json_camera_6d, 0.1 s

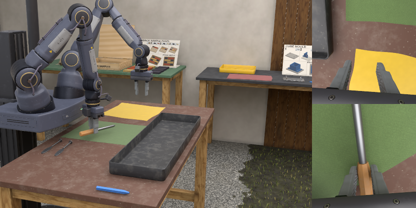R -294 123 1809, -1 97 25, 70 18 -69, 23. L -77 -59 2057, -1 97 25, -95 -9 30, 44. Base. Camera 618, 1 -97 -25
{"right": {"position": [-0.294, 0.123, 1.809], "rotation": [0.712, -0.172, 0.681, 0.702, 0.185, -0.688], "gripper": 0.023}, "left": {"position": [-0.077, -0.059, 2.057], "rotation": [-0.311, 0.235, -0.921, -0.950, -0.090, 0.298], "gripper": 0.044}, "base": [0.000, 0.000, 0.000]}

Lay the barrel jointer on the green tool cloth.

{"right": {"position": [-0.280, 0.117, 1.829], "rotation": [0.579, -0.201, 0.790, 0.815, 0.153, -0.559], "gripper": 0.000}, "left": {"position": [-0.077, -0.059, 2.057], "rotation": [-0.311, 0.236, -0.921, -0.950, -0.090, 0.298], "gripper": 0.044}, "base": [0.000, 0.000, 0.000]}
